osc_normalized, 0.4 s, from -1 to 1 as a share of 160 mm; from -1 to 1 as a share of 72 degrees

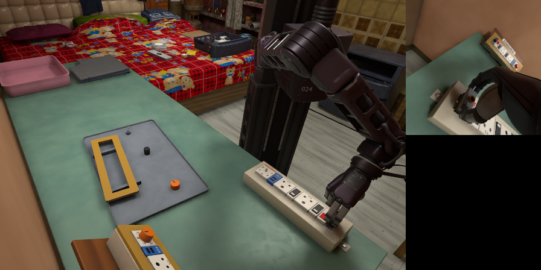R 520 -113 78, -4 -2 -100, 50 -87 0, 40, tips 13 11 105, 20 63 105, 5 63 105, -8 36 47, -18 35 42. Base. Camera 845 -505 568, -80 15 -58, 15 99 4

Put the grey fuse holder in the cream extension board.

[-0.002, 0.002, -0.056, 0.000, 0.000, 0.000, 0.37, 0.000, 0.000, 0.000, 0.000, 0.000, 0.000, 0.000, 0.000, 0.000, 0.000, 0.000, 0.000, 0.000, 0.000, 0.000, 0.000, 0.000, 0.000]
